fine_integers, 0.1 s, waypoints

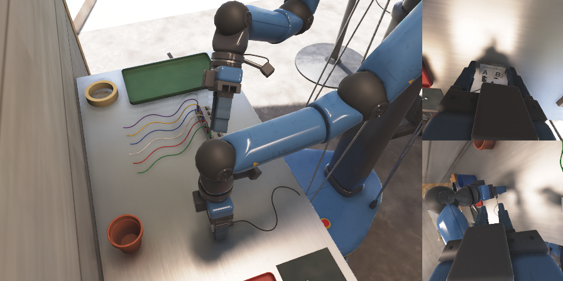R 560 105 186, 40 56 -72, -11 -75 -65, 26. L 620 222 15, 0 0 -100, -15 -99 0, 72. Camera 778 559 729, -26 -59 -76, -91 41 0
55983,10485,18625,-24085,3195,-4477,2610,61977,22183,1478,-31308,2382,-1,7200

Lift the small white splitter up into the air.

55989,10484,18610,-24202,3185,-4395,2610,61942,22197,1532,-31361,2294,-42,3200
